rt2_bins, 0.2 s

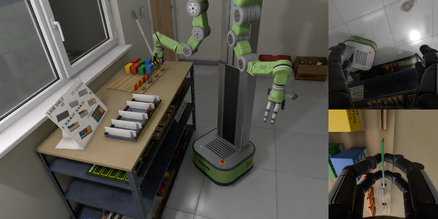R 200 -593 95, 5 -12 -99, -48 87 -13, 0, tips 18 -7 146, 18 7 146, -18 7 146, -18 -6 146. L 212 527 167, 0 0 -100, 97 26 0, 126, tips 18 74 147, 18 -74 147, -18 -74 147, -18 74 147. Base. Camera 1222 1087 957, -43 -71 -56, -81 58 -10

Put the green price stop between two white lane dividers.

0 162 153 136 129 129 131 255 128 128 128 128 128 128 128 128 128 128 128 128 128 128 128 128 128 128 0 128 128 128 128 128 128 128 128 128 128 128 128 128 128 128
